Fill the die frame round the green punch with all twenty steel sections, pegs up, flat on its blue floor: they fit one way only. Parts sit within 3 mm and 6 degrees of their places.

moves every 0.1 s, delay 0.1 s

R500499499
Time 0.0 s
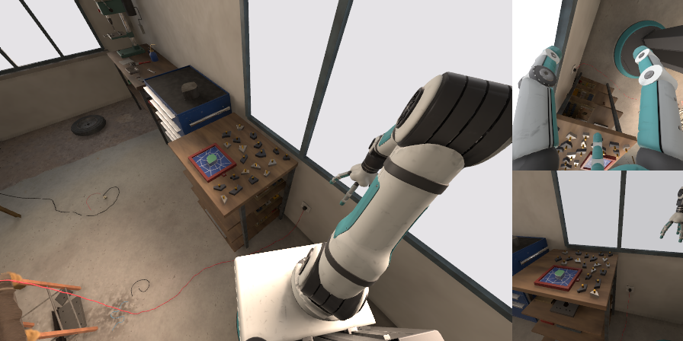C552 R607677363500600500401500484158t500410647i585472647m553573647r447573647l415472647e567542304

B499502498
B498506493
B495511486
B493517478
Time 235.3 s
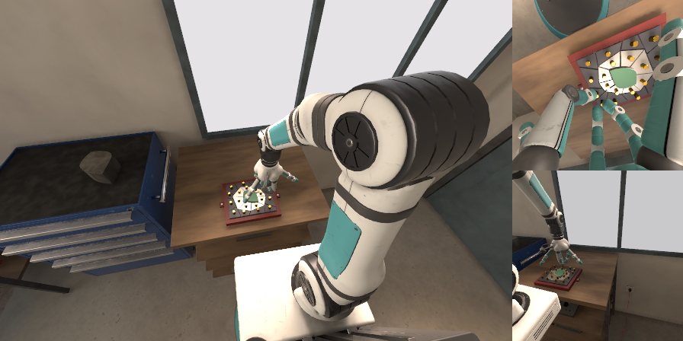C552 R517665363499600500458500591016t500484646i612464629m509513647r490513646l387463629e538534290

R558500522
R558501522
R557500521
R551500519
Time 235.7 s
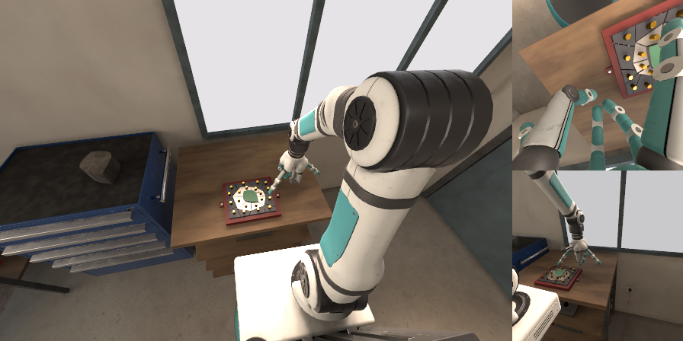C552 R542665373499600500458500591016t500484646i612464629m509513647r490513646l387463629e543535295

R544500516
R532500511
R519500507
R509500503
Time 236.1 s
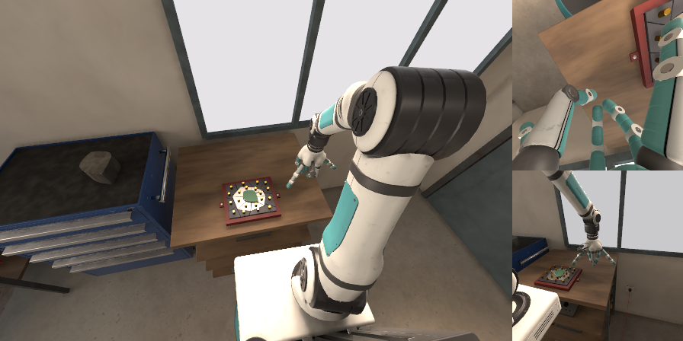C552 R558665379500600500458500591016t500484646i612464629m509513647r490513646l387463629e548537301

hold
hold
hold
hold
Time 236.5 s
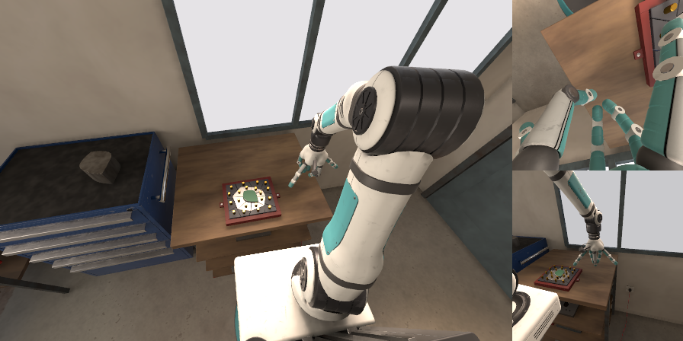C552 R559666380500600500458500591016t500484646i612464629m509513647r490513646l387463629e549538302

hold
hold
hold
hold
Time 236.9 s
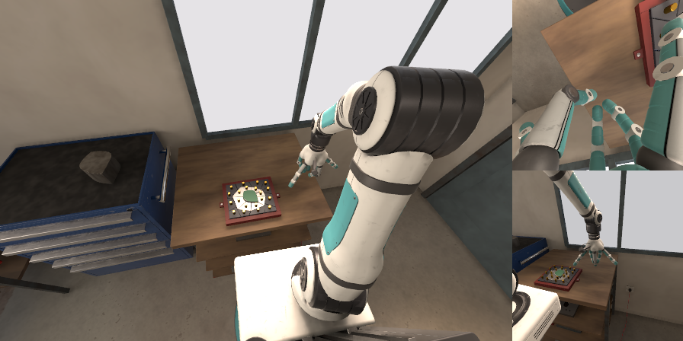C552 R559666379500600500458500591016t500484646i612464629m509513647r490513646l387463629e548538302

hold
hold
hold
hold
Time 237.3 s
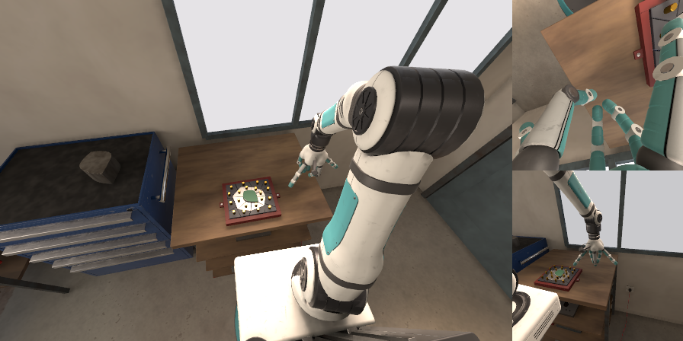C552 R559666379500600500458500591016t500484646i612464629m509513647r490513646l387463629e548538302

done
